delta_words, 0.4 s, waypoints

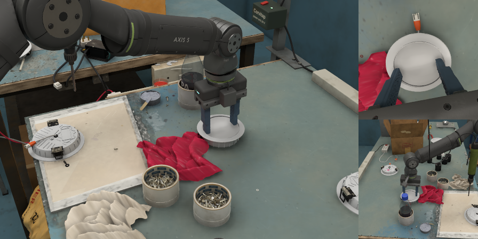R 89 599 842, 4 100 3, 91 -5 41, 62. Camera 640, -1 57 82, 100 1 0

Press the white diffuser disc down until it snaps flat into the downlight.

R left 9 down 27 near 6 tipnear 3 tipleft 5
